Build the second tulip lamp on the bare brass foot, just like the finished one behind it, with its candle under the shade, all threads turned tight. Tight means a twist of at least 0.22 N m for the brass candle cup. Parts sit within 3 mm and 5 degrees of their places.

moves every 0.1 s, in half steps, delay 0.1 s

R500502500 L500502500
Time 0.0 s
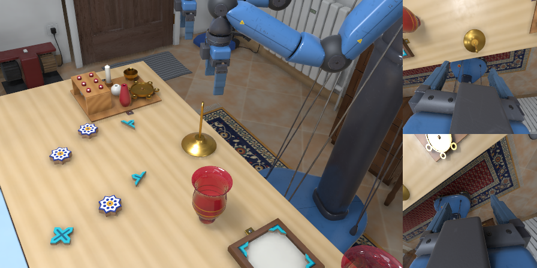C541 R496654579500600500479500598094e574611571 L519645478500600500479500598094e594610467

L497500482501496502500
L494498454500492506500
L492496425498486509500
L491494405499482511500
L496492393499480511500
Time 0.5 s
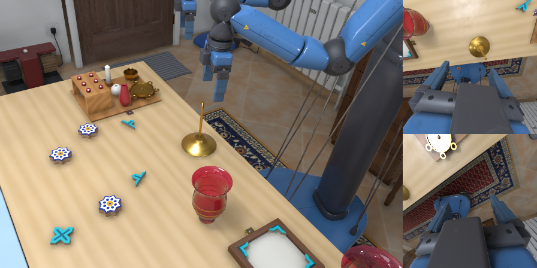C541 R496654579500600500479500598094e574611571 L517644466495600499471499596094e596611464

L501490390497480511500
L508490392494480510500
L515490394494478510500
L521490395494478510500
L527490393494480508500
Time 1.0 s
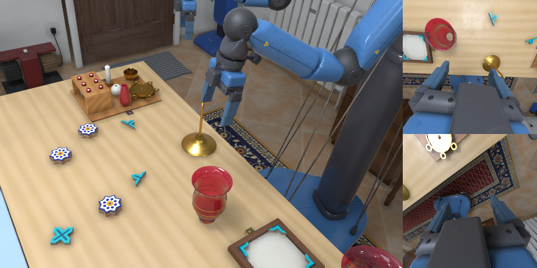C541 R496654579500600500479500598094e574611571 L519641435485599495453498588094e600613455

L532488394494480508500
L536488397494478508500
L541490400494478508500
L548488402491480506500
L556488406491480505500
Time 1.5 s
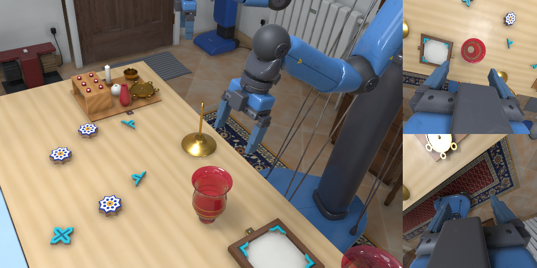C541 R496654579500600500479500598094e574611571 L529637406480597486436498577094e605614448

L559488410491480506500
L559488418491480506500
L554488430493482504500
L543492445494486502500
L531496463496490501500
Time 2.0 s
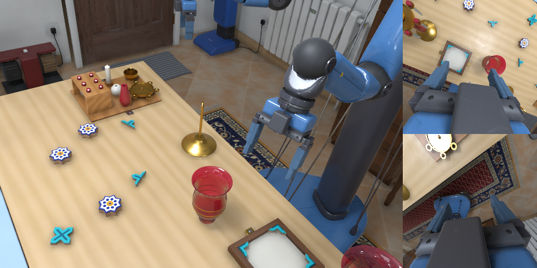C541 R496654579500600500479500598094e574611571 L544633383478595476424499564094e612615443

L517498479496494501500
hold
hold
hold
hold
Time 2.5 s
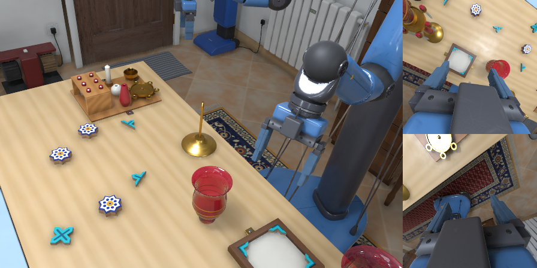C541 R496654579500600500479500598094e574611571 L547632379479594473421500562094e613615442

L502504499
hold
L500504500
hold
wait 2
B502497502
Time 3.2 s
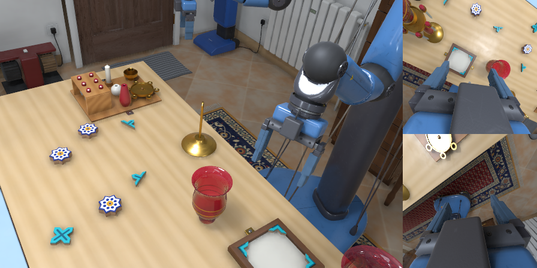C541 R496654579500600500479500598094e574611571 L547633379479594473421500562094e613615443

B506490507
B511481515
B517472522
B523464527
B527457533
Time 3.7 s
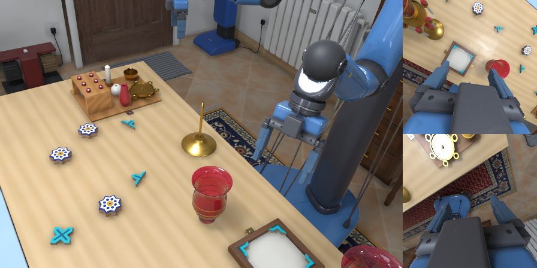C541 R486654579500600500474500597094e566611575 L548633382480594472418499557094e610615448

B530452537
B533448540
B535447542
B535447543
B534448541
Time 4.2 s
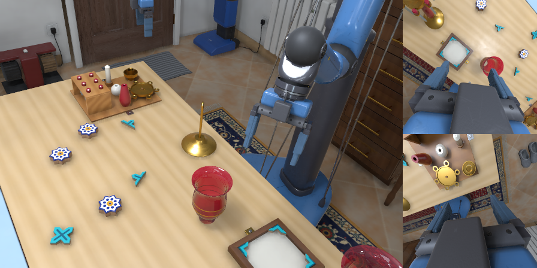C541 R454654578500600500460500592094e535611585 L545632393485594469410500544094e597615466

B532450539
B529454535
B525460531
B520468525
B514476519
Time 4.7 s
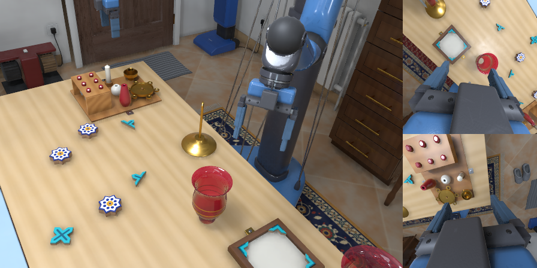C541 R425655572500600500448500585094e504611590 L540632402489594467405500532094e582615482

B509485512
hold
hold
hold
hold
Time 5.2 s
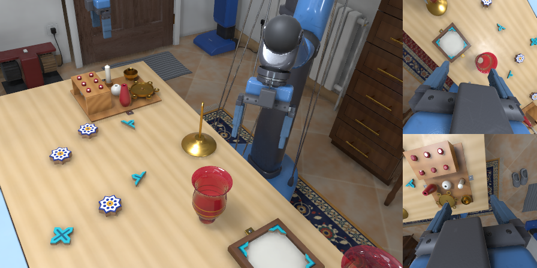C541 R420654570500600500445500584094e495611591 L540633403490594467404500529094e578615485

hold
hold
hold
hold
hold
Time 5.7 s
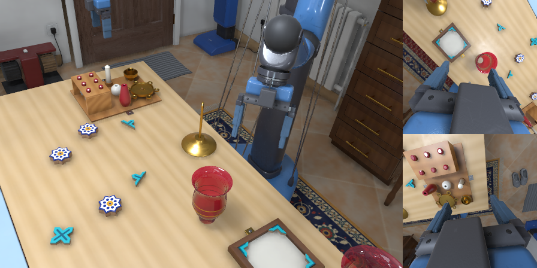C541 R419655570500600500445500584094e495611591 L540633403490594467404500529094e578615485

hold
R513512480497498505460
R524526458494496508460
R536538443490494511460
R543542430490494515500
